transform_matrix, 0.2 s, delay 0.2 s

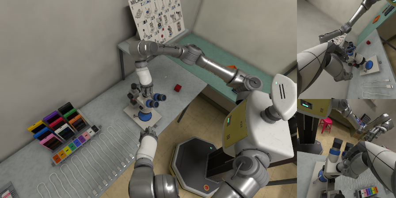R 642 3 316, 2 0 -100, -65 76 -1, 27, tips 15 28 134, 26 72 135, 7 71 135, -11 44 70. L 548 279 339, 37 -40 -84, 6 91 -41, 48, tips 13 -19 134, 25 -83 135, 7 -83 135, -11 -44 71. Base. Camera 501 491 995, 13 -54 -83, -94 -34 7
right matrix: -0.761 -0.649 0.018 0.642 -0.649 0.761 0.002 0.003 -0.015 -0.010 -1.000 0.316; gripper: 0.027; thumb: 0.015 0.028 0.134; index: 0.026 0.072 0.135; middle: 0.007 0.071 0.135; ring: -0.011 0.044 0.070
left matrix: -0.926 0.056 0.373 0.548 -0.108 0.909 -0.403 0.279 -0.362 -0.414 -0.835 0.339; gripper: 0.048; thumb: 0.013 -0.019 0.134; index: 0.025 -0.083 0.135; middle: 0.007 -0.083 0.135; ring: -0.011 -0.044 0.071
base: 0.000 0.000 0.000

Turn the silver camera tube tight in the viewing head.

right matrix: -0.940 -0.340 0.025 0.642 -0.339 0.941 0.012 0.004 -0.027 0.003 -1.000 0.316; gripper: 0.011; thumb: 0.016 0.049 0.128; index: 0.024 0.062 0.132; middle: 0.006 0.060 0.131; ring: -0.011 0.044 0.066
left matrix: -0.926 0.056 0.374 0.548 -0.107 0.909 -0.402 0.279 -0.362 -0.412 -0.836 0.339; gripper: 0.047; thumb: 0.013 -0.018 0.134; middle: 0.007 -0.082 0.135
